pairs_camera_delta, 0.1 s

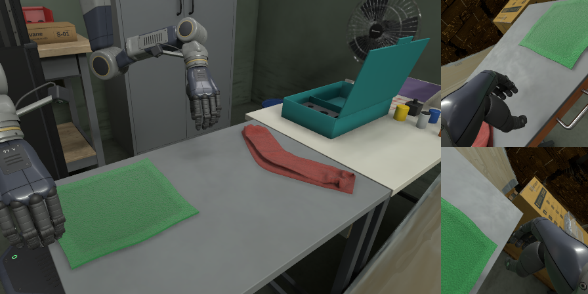R -269 121 488, -4 87 49, 70 37 -61, 30, tips 15 24 124, 21 69 125, 4 69 125, -12 70 122, -28 72 109. L -64 -73 860, -4 87 49, -32 -47 82, 49, tips 15 -15 125, 21 -78 125, 4 -79 126, -13 -79 121, -27 -81 109. Base. Camera 1262, 3 -87 -49

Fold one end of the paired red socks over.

R: position x=+5 y=-3 z=+3 rotation rx=+0.3 ry=-1.5 rz=-1.3 grip=-1 thumb thumb_x=+0 thumb_y=+0 thumb_z=+0 index index_x=+0 index_y=+0 index_z=-1 middle middle_x=+0 middle_y=+0 middle_z=+0 ring ring_x=+0 ring_y=+0 ring_z=+0 little little_x=+0 little_y=+0 little_z=+0 | L: position x=+49 y=-6 z=+17 rotation rx=+0.3 ry=-0.5 rz=-0.8 grip=-1 index index_x=+0 index_y=+0 index_z=+0 middle middle_x=+0 middle_y=+0 middle_z=+0 ring ring_x=+0 ring_y=+0 ring_z=+0 little little_x=-1 little_y=+0 little_z=+0 | base forward=+0 left=+0 turn_left=+0.0
